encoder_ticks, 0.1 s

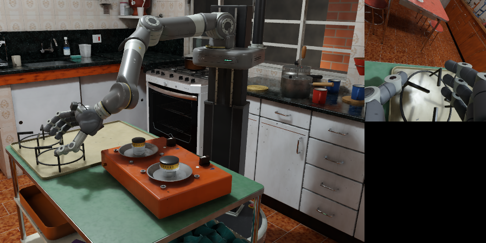R joints 31 89 52 62 68 -76 11, 869 -253 114, 49 -68 -55, -51 -73 45, 70, tips 0 -48 176, 30 46 178, 0 46 178, -30 46 178. Torso joints 942. Base. Camera 1651 640 545, -84 -44 -31, -47 88 1
2400,3056,2640,2753,2816,1185,2176,70,0,-48,176,30,46,178,0,46,178,-30,46,178,942,0,0,2048

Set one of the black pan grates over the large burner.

2387,3080,2627,2727,2800,1201,2183,70,0,-48,176,30,45,178,0,45,178,-30,46,179,942,0,0,2048
